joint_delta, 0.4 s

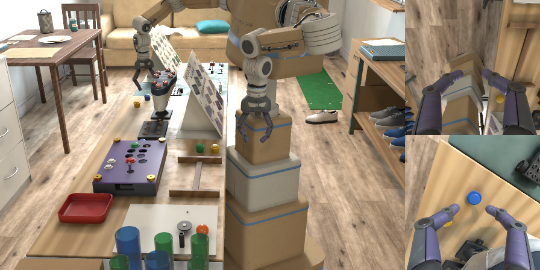R joints 88 60 -123 71 -56 10 -78, 362 -539 71, 0 0 -100, -100 -3 0, 46, tips 0 -31 146, 0 31 146. L joints 101 68 -114 137 -77 -8 -45, 246 367 163, 0 0 -100, 93 -37 0, 32, tips 0 24 146, 0 -24 147. Torso joints 590. Base. Camera 847 1433 749, -33 -84 -43, -93 38 -2

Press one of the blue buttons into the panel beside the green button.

R428475501451565508497501t500500500i500500500 L500500500500500500500501i500500500 B500500500
